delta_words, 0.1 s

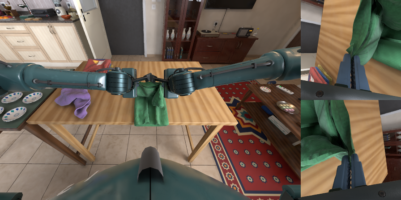R 66 320 426, -15 61 78, -1 -79 61, 4. L -67 319 429, 14 60 79, 1 79 -61, 4. Base. Head 0 45. Camera 1280, 0 71 71, 100 0 0

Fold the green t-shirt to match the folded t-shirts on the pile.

R right 1 down 11 near 18 tipaway 1 close 3 L right 1 down 11 near 19 tipaway 1 close 3 B500500500
